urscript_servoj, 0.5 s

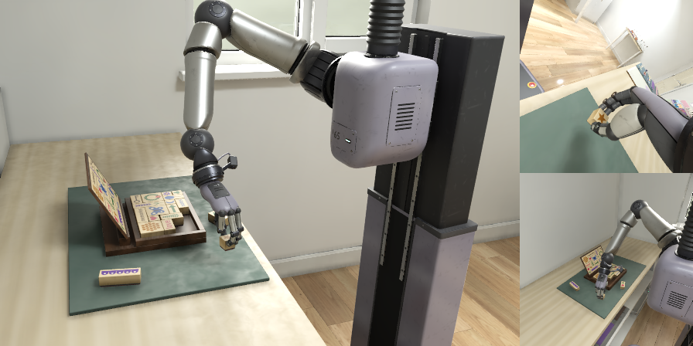R joints 124 30 23 119 10 -20 -116, 359 -36 73, 0 6 -100, -15 99 6, 21, tips 13 23 105, 20 57 105, 5 56 106, -9 35 49. Torso joints 739. Base. Camera 702 812 580, -41 -84 -37, -90 43 3
servoj([2.1611, 0.5208, 0.3958, 2.0833, 0.1660, -0.3474, -2.0196])
rq_move(187)
set_thumb([0.013, 0.023, 0.105])
set_index([0.020, 0.057, 0.105])
set_middle([0.005, 0.056, 0.106])
set_ring([-0.009, 0.035, 0.049])
set_torso([0.739])
set_base([0.000, 0.000, 0.0000])

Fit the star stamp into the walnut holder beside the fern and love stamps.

servoj([2.1563, 1.0608, 0.3484, 2.2507, 0.2166, 0.0296, -2.0107])
rq_move(234)
set_thumb([0.013, 0.030, 0.103])
set_index([0.020, 0.055, 0.105])
set_middle([0.005, 0.053, 0.105])
set_ring([-0.009, 0.034, 0.050])
